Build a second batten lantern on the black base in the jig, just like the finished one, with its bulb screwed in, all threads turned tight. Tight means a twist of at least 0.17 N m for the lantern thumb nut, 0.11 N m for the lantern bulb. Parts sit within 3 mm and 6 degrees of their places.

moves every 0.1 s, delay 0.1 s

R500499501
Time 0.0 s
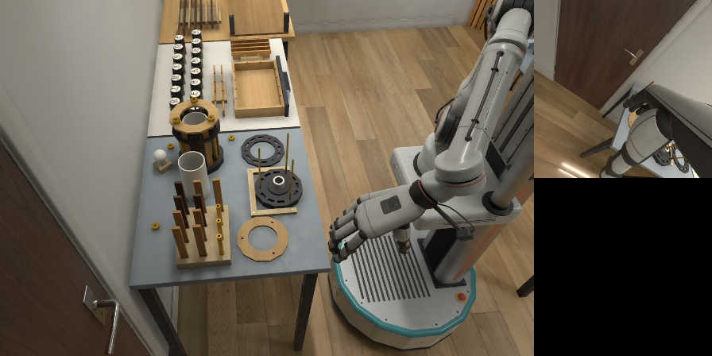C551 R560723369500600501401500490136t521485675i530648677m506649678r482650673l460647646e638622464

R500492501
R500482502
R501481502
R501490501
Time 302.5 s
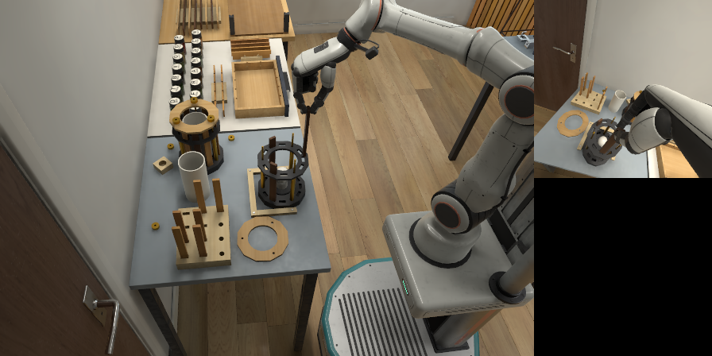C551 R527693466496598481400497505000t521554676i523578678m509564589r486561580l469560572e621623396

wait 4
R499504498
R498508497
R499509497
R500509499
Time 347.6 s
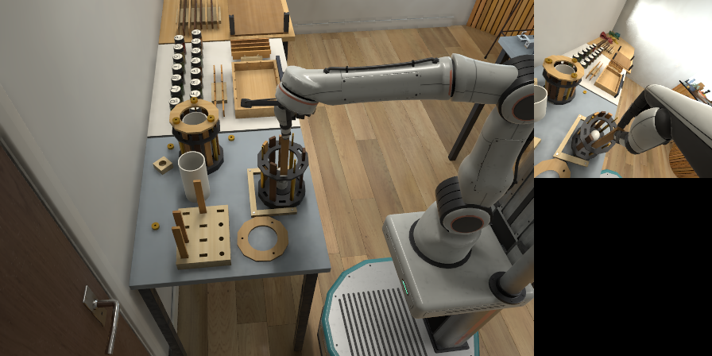C551 R510698448501600505503495600000t522553676i523578678m509564589r485561579l469559572e616623398

hold
hold
hold
R500494500
R500487500
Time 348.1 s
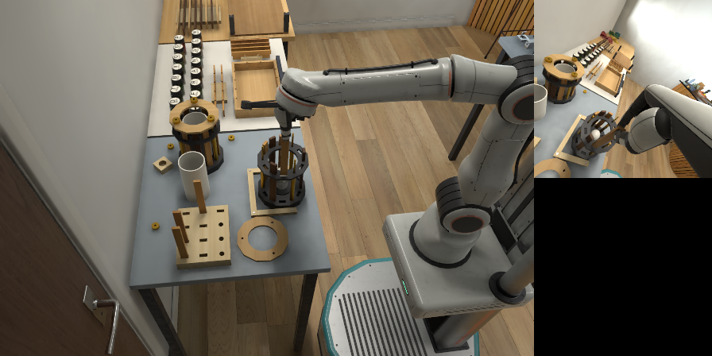C551 R511699448501600505503495600000t522554676i523578678m509564589r485561579l469559572e616623398

R500482500
R501483500
R501491500
R501501500
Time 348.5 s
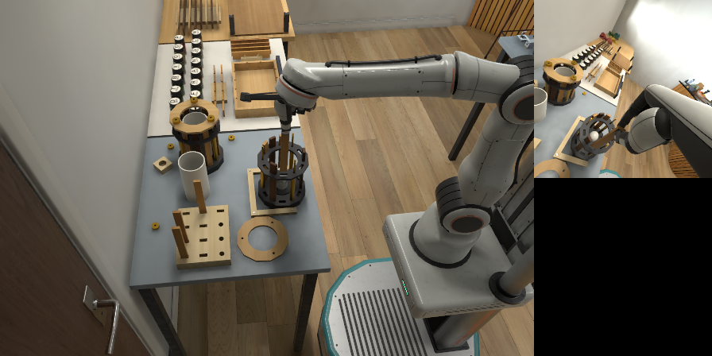C551 R510692448501600505503495600000t522553676i523578678m509564589r485561579l469559572e617623398

R500504500
hold
hold
hold
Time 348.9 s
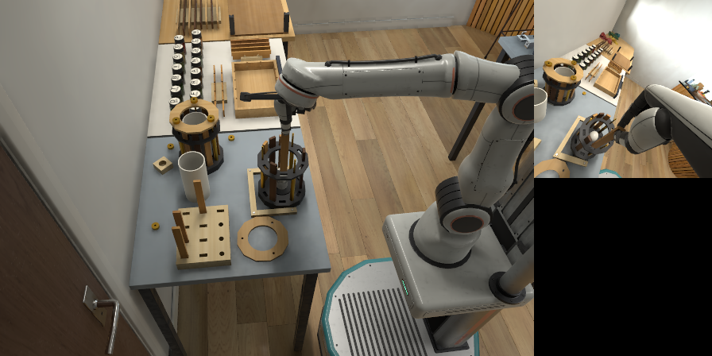C551 R510693448501600505503495600000t522553676i523578678m509564589r485561579l469559572e617623398

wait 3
R501506501
R502511501
R502512501
R501508500
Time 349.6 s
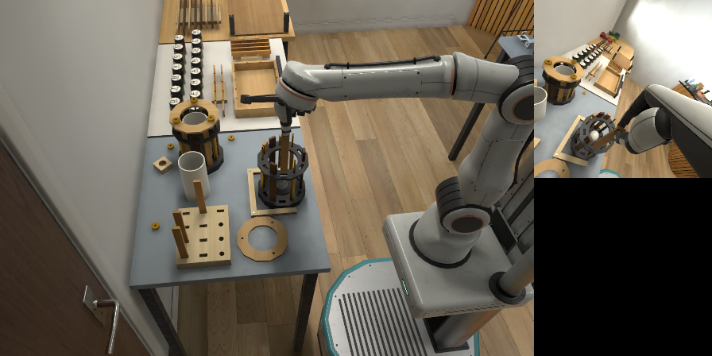C551 R511696448502600505503495600000t522553676i523578678m509564589r485561579l469559572e616623398

R501509500
R500509500
R500506500
hold
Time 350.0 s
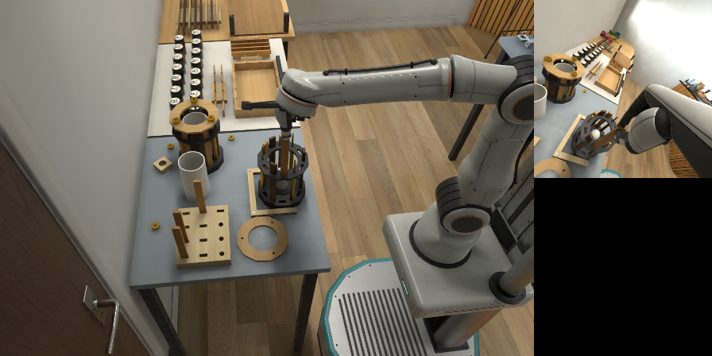C551 R511700448501600505503495600000t522553676i523578678m509564589r485561579l469559572e616623398

hold
hold
hold
R501517501
R501534502499500500500
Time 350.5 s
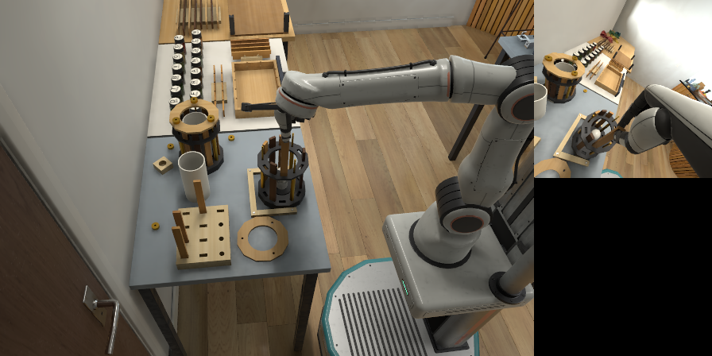C551 R511700448501600505503495600000t522553676i523578678m509564589r485561579l469559572e616623398

R501542502
R501541501
R501539500
R500536500
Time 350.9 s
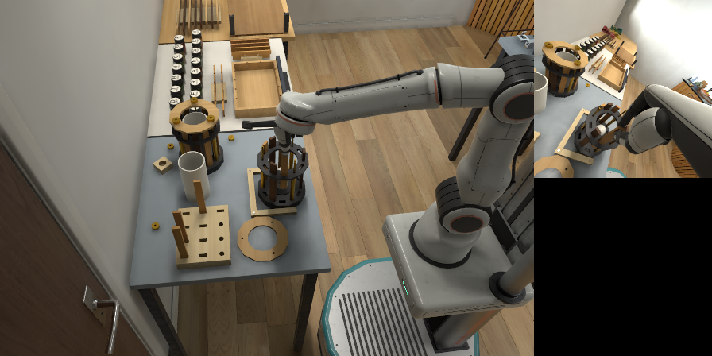C551 R511715449502600504503496600000t522553676i523578678m509564589r485561579l469559572e612623398

R500528499t502512496i501491497
R501520499
R501509500
hold
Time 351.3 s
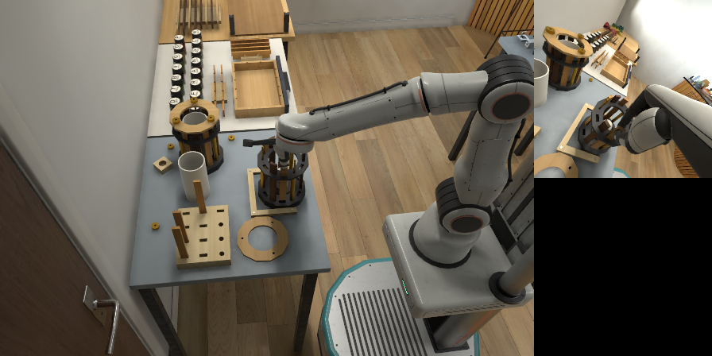C551 R511729449502600504504496600000t522554676i523579678m509564589r485561579l469559572e608624399

hold
hold
hold
R501502499501500501500
R501504499502500501500
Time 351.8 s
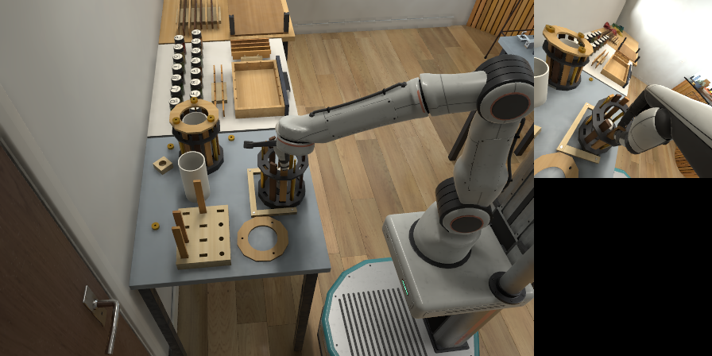C551 R511730449501600504503496600000t522554676i523579678m509564589r485561579l469559572e608624399

R501504499
R501504499
R501504500
R501504500
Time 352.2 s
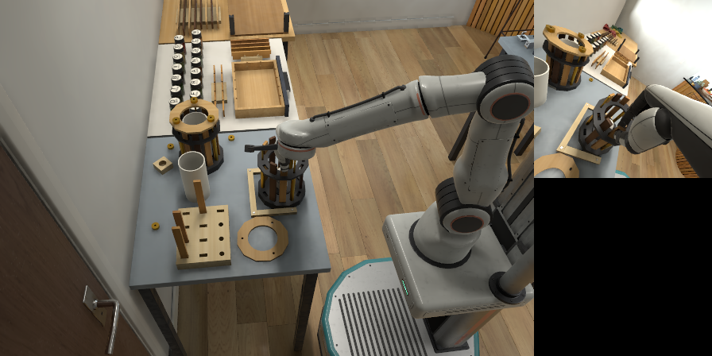C551 R511732448501600506503494600000t522554676i523579678m509564589r485561579l469559572e607624399

R501504500
R501504500
hold
hold
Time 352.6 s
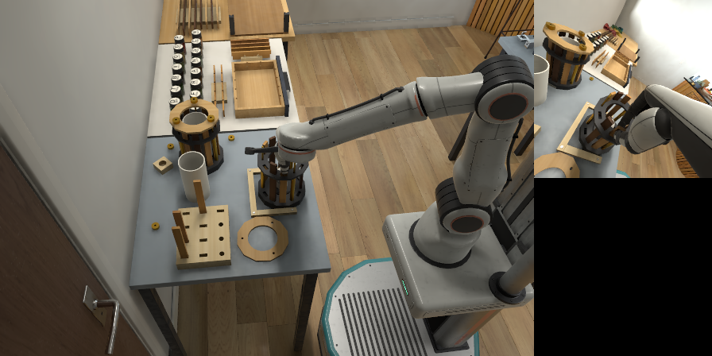C551 R511734448501600505503495600000t522554676i523579678m509564589r485561579l469559572e606624399

R500500500
hold
hold
hold
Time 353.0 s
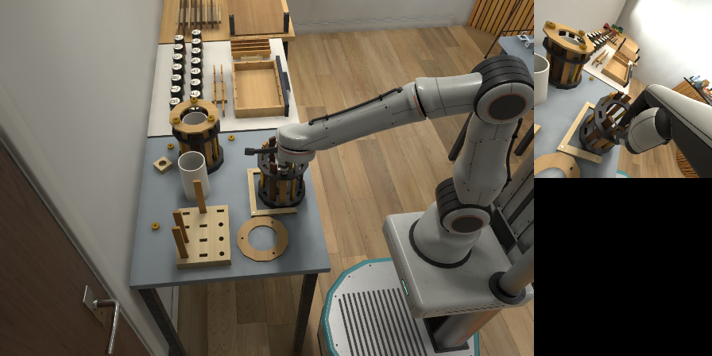C551 R511735448501600505503495600000t522554676i523579678m509564589r485561579l469559572e606624399

R501500500t501508497i501493498
Rt500503499i500497499
Rt500499500i500501500
Rt500499500i500501500
Rt500498500i500502500
Ri500502500
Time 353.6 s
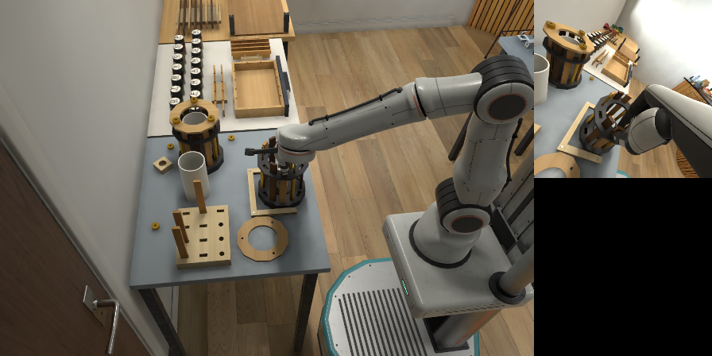C551 R511735448501600505503495600000t521552676i523580678m509564589r485561579l469559572e606624399

Rt500497500i499503500
Ri499503500m500499502r500499501l500499501
Ri499503500m500498507r500496504l501498505
Rm500499506r501497509l500498505
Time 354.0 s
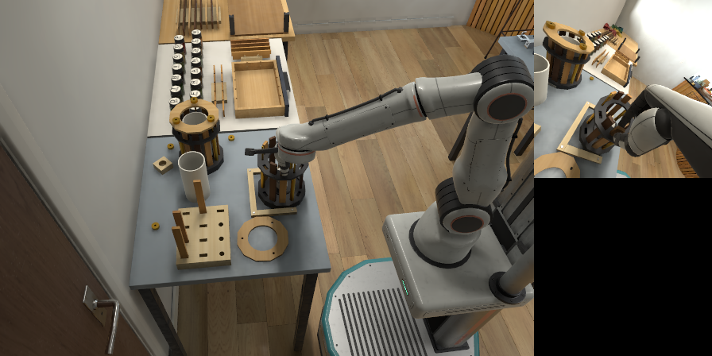C551 R511735448501600505503495600003t521549676i522583678m509563590r486560580l469559573e606624399

Rm499499510r501500507l501498508
Rt500499500m499500506r501499505
Rm500501506r499500503l500500504
Rm500500503r499500503l501500502
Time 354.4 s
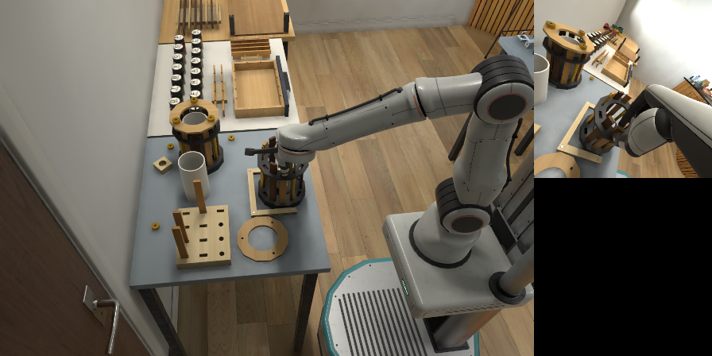C551 R511735448501600505503495600003t521549676i522585678m509562599r487558588l469556580e606624399

Rm500500503r499500503l501500503
R499497500m500500503r500500503l501500502
R491483499500499501500m500500503l500500502
R480470497500498502500r500499502
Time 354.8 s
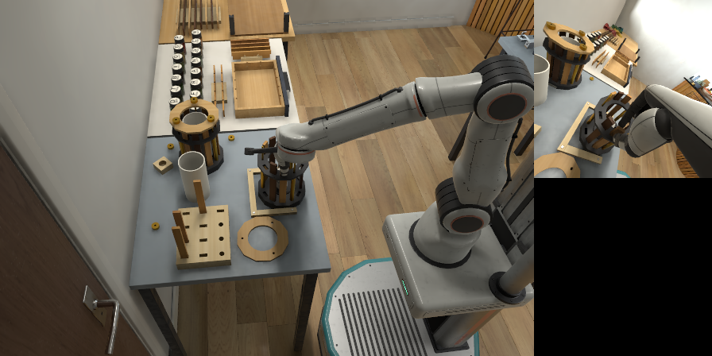C551 R511734448500600505503495600004t521548676i522585678m509562604r486558592l470556584e606624399

R465471494500498503500
R453482491500497504500
R448491490499496504500
R447493491499497505500
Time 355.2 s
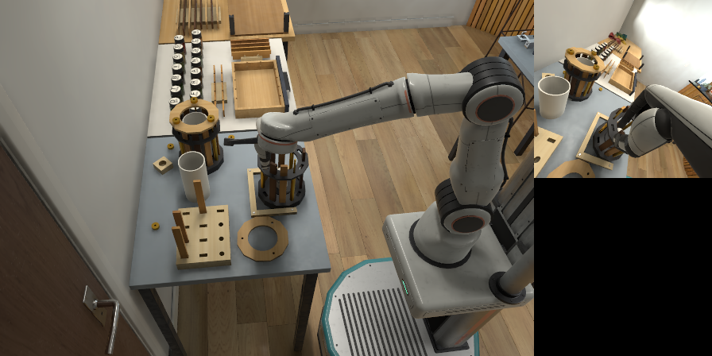C551 R493724445496600505500495600004t521548676i522585678m509562605r486557594l469556585e601625399

R447495491500497506500
R447499490500496506500
R447503491500496506500
R447506491499496506500
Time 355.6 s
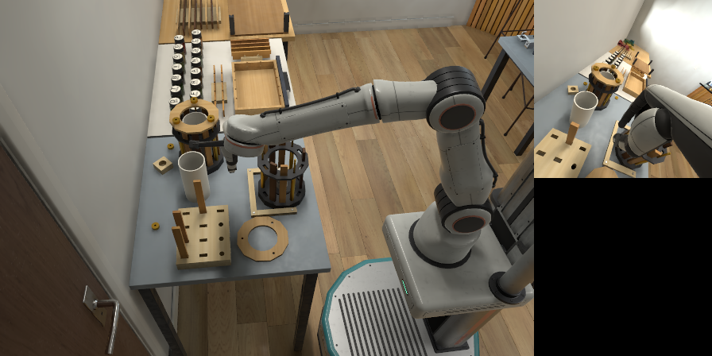C551 R473722441490599504496495600004t521548676i522585678m509562605r486557594l469556585e585630399

R450508491499496506500
R455511492500496506500
R472515495
R488516498
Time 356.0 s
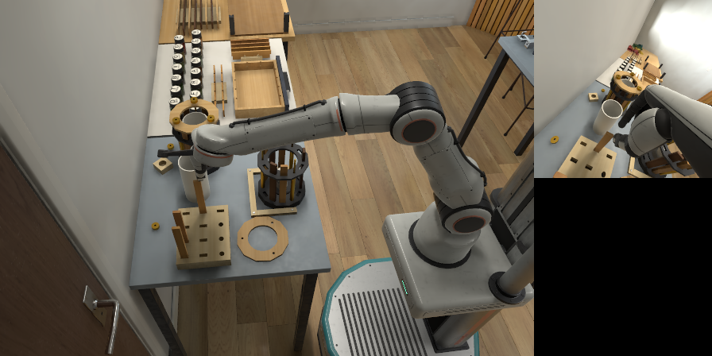C551 R449727436483599503491496599004t521548676i522585678m509562605r486557594l469556585e570638399

R497510500
hold
hold
hold
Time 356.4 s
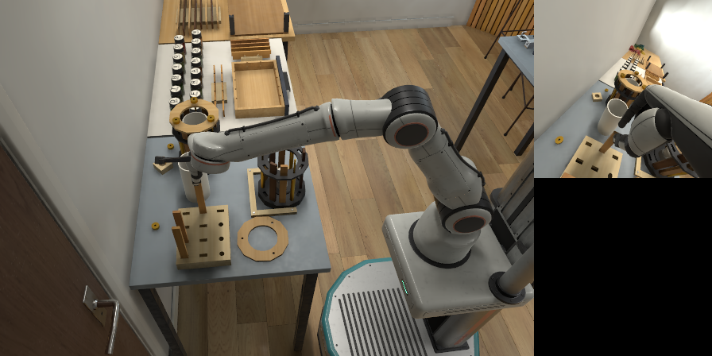C551 R447731436482598503490495599004t521548676i522585678m509562605r486557594l469556585e567640399

R502500500
hold
hold
hold
R501506501
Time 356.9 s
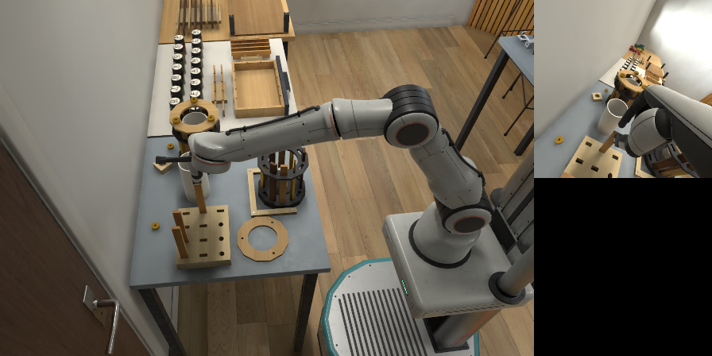C551 R448731436482598503490495599004t521548676i522585678m509562605r486557594l469556585e568640399

R501513501500499501500
R501515500
R501511500
R501506500
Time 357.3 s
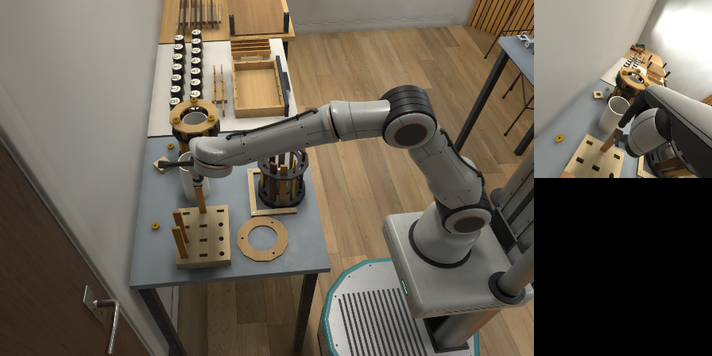C551 R447736436481598503490495599004t521548676i522585678m509562605r486557594l469556585e567641399

hold
hold
Rt500502500i500498500
Rt500504500i500495500
hold
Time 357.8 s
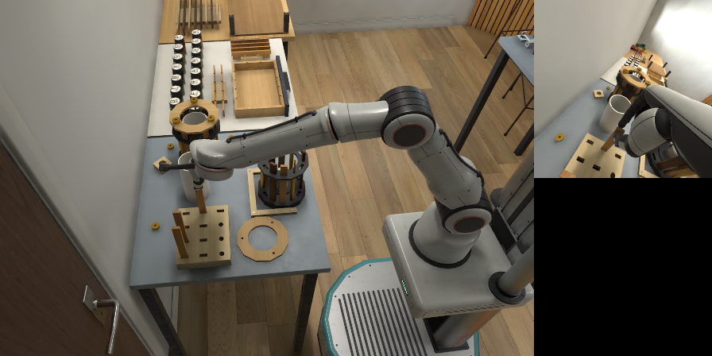C551 R448737436481598503490495599003t521549676i522584678m509562605r486557594l469556585e566641399

Rt500503500i501495500
Rt500503500i501495500
Rt500501500i500497500
Rt500503499i500496498m500500499r500501499l501500499
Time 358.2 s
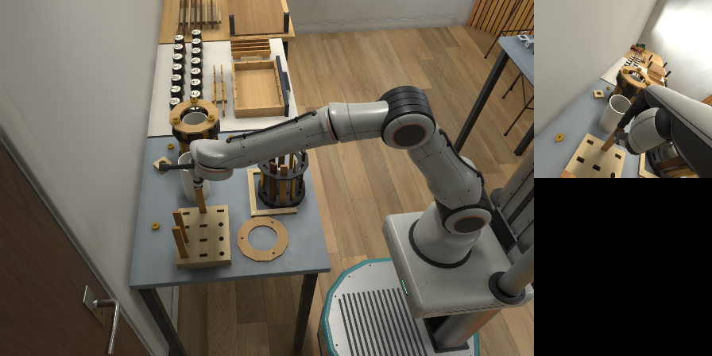C551 R447737436481598503490495599000t521552676i523580679m509562605r486557594l469556585e566641399

Rt501508497i501492496m500500496r500501496l501500497
Rt501512496i502489496m500499495r500500496l501501496
Rm500500495r500500496
Rm500500495r500500496l501501496
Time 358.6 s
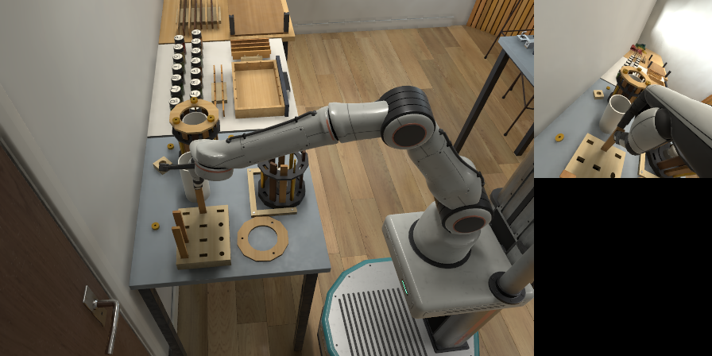C551 R447737436481598503490495599000t521553676i523578678m509562601r486557590l470557581e566641399

Rm500500496r500500496
Rm500500496r500501496l501501497
R501495500m500500496r500501496l500501497
R501476500
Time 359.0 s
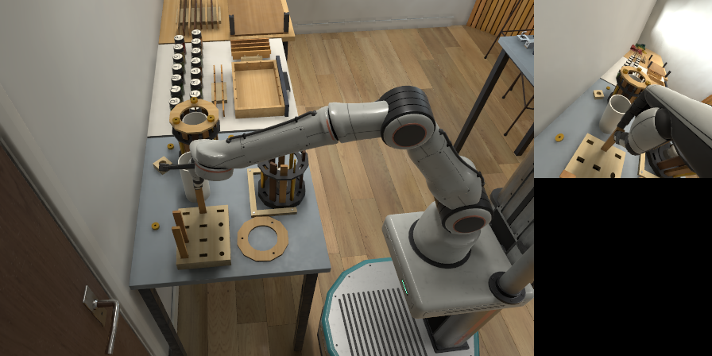C551 R448737436481598503490495599000t521553676i523578678m509562596r486558586l470558577e566641399

R503455501t502511497m500500496r500501496l500501497
R513448503499496500500m500500496l500501497
R525453506499492499500
R533458509500489499500m500501497r499502498l500500498
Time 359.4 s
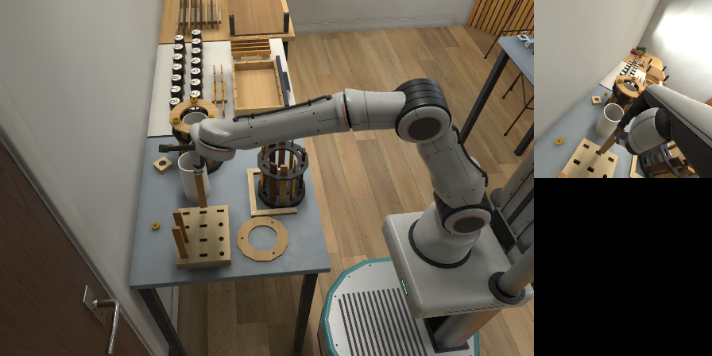C551 R451720437481598501486496599000t521553676i523578678m509562591r486559581l469559574e573637399

R537460510500488500500
R538461511500488500500
R538461510500488500500
R539461510500488499500
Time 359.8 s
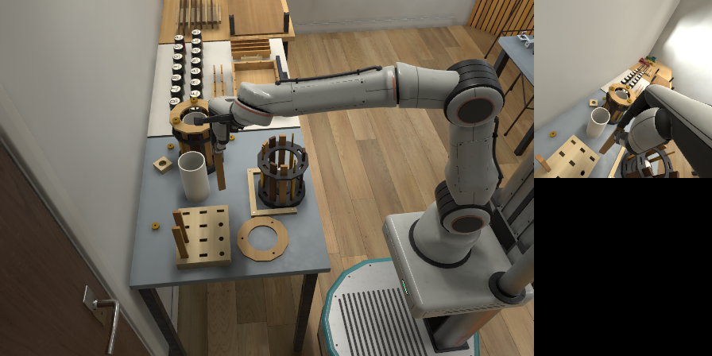C551 R466702441481598498468495595000t521553676i523578678m509563589r486560580l469559572e594627400

R540463511500487499500
R542466512500486499500
R545471512499486499500
R549477513499484500500
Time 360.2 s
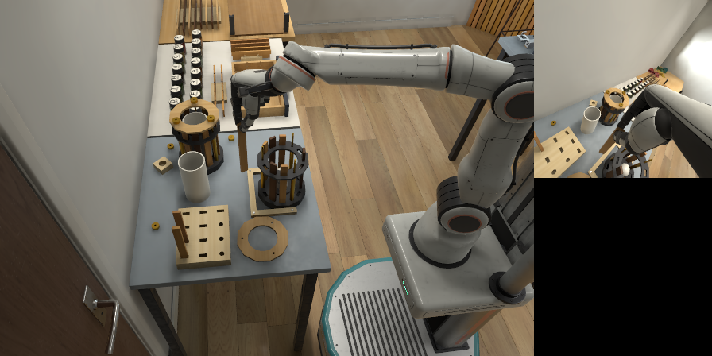C551 R481689446482598495452495588000t521553676i523578678m509563589r486560580l469559572e615623399

R550482513500483500500
R549488513500484499500
R548493513500484499500
R548497513500484499500
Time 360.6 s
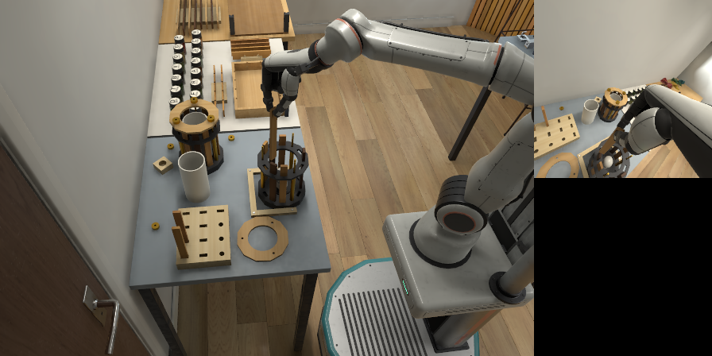C551 R505680452483598490430496571000t521553676i523578678m509563589r486560580l469559572e633624391

R547500513500485499500
R538509510499488499500
R523522506499492498500
R510527503500496498500
